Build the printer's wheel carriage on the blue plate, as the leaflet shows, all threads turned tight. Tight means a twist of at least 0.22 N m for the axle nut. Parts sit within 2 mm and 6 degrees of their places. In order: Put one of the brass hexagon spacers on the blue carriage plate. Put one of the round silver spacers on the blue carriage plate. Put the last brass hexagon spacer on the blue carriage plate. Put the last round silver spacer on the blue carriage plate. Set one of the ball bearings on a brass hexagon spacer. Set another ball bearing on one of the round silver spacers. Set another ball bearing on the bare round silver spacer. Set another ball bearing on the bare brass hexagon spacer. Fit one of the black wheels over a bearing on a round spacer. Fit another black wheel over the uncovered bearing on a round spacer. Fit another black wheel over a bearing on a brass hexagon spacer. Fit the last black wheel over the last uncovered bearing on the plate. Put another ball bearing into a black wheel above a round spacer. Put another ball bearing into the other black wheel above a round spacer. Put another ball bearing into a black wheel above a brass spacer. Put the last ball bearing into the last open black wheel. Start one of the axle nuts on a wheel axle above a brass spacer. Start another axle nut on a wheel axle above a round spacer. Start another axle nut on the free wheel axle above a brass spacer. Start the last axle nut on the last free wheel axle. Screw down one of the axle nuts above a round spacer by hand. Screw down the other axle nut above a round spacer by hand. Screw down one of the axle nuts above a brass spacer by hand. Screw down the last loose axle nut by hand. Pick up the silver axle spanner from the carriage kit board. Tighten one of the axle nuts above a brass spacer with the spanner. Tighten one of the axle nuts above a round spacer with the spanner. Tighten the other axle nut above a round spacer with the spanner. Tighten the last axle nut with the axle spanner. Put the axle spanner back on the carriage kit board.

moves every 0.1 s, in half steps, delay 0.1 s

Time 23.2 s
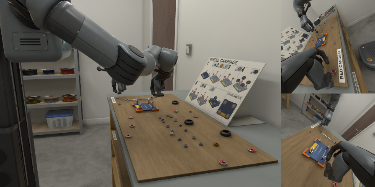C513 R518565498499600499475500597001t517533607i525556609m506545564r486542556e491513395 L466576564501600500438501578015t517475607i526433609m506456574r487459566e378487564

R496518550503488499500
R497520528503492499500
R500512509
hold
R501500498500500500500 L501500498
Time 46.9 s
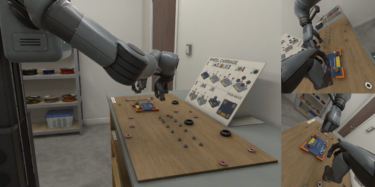C513 R523567486503600503488498599015t517525607i526568609m506544574r487541566e490513383 L498565522500600500439500579008t516471608i525440609m506455563r486458557e401494568

R531506399
R530508396497502501500 L501504498
R529504398
R529506398497500501500
R531506399
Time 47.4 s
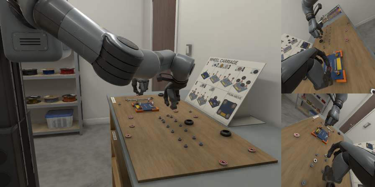C513 R532568459502600502489498599015t517525607i526568609m506544574r487541566e487509364 L499567521501600500439500579008t516471608i525440609m506455563r486458557e403497567

R532506397498500504500
R532508397 L500500500
R530506401499502502500
R529506398497502501500
R529506398e487480468
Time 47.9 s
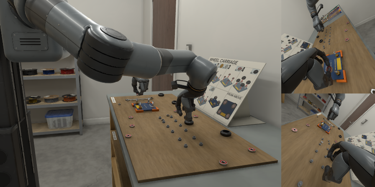C513 R541570432500600501490499599015t517525607i526568609m506544574r487541566e482505351 L499567521501600500439501579008t516471608i525440609m506455563r486458557e403497567

R531506399e491480475
R533506400e492484480
R531506399
R529508398497502501500
R529508398
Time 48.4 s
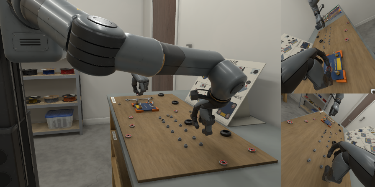C513 R551572402500600500490500600015t517525607i526568609m506544574r487541566e479501344 L499567521501600500439501579008t516471608i525440609m506455563r486458557e403498567

R529510402499500502500
R526514412499500502500
R522518428 Lt502492497
R514522453
R507522474
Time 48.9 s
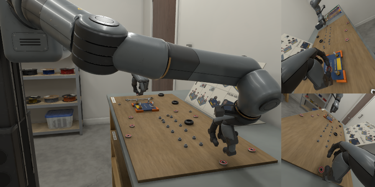C513 R557576381499600500490500600015t517525607i526568609m506544574r487541566e481501346 L499567520501600500439501579008t517471608i525440609m506455563r486458557e403498567

R502516492
hold
hold
hold
R501510498 L492508498502500501500
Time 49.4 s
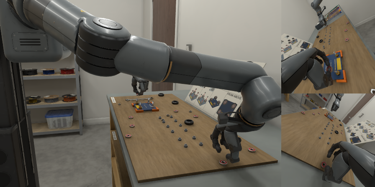C513 R558578379499600499490500600015t517525607i526568609m506544574r487541566e482502348 L499567521501600500439501579008t517471608i525440609m506455563r486458557e403498567

R501520498 L485514494504500502500
R501524503 L488516496
R502522501498500499500t500502500i500497500 L496514500
R500516500t500505500i500495500 L500510500
R500510500 L500508500
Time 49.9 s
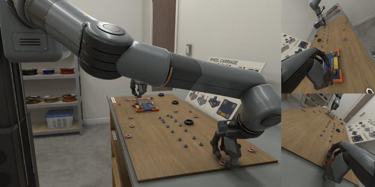C513 R558583379499600499490501600013t517526607i526567609m506544574r487541566e483503350 L497570520500600501439499579008t517471608i525440609m506455563r486458557e402498566

Ri500495500 L500506500
Ri500495500 L500506500
R500500500t500497500i500499500 L500504500
Rt501500499i500499499m500500499r500500499
Rt501502499i500498498m500500497r500500497
